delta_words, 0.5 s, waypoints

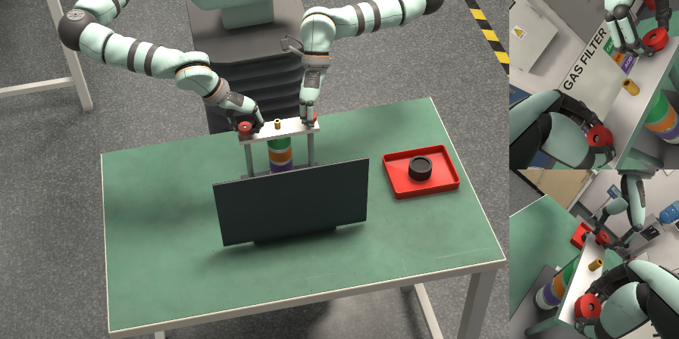R -121 1256 1246, -2 100 0, 99 2 -11, 23, tips 11 22 104, 18 58 105, 3 58 104. L 26 1255 1271, 0 100 1, 18 -1 98, 23, tips 14 -23 104, 17 -58 105, 3 -59 105. Base. Camera 1479, -6 75 66, 100 8 0

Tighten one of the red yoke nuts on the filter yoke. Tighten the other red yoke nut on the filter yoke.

R right 2 up 1 away 1 cw 63 close 15t505518495i499486496m500495498 L right 3 near 1 cw 64 close 15t499485495i500512496m500504499 B500500500
